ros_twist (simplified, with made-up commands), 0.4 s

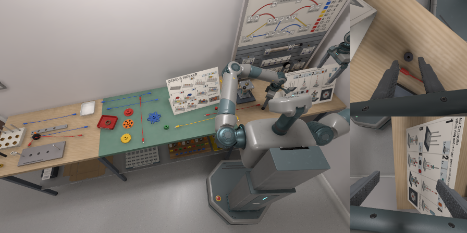R 487 -465 345, 0 0 -100, 100 1 0, 128. L 481 -181 75, 0 0 -100, -80 60 1, 44. Base. Camera -381 449 1192, 58 6 -82, -1 -100 -8

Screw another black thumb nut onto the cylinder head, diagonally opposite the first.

right_twist: {linear: {x: 0.000, y: 0.000, z: 0.000}, angular: {x: 0.00, y: 0.00, z: 0.00}}
right_gripper: {position: 0.128}
left_twist: {linear: {x: 0.001, y: 0.000, z: -0.020}, angular: {x: 0.01, y: 0.00, z: 0.00}}
left_gripper: {position: 0.040}
cmd_vel: {linear: {x: 0.000, y: 0.000}, angular: {z: 0.000}}
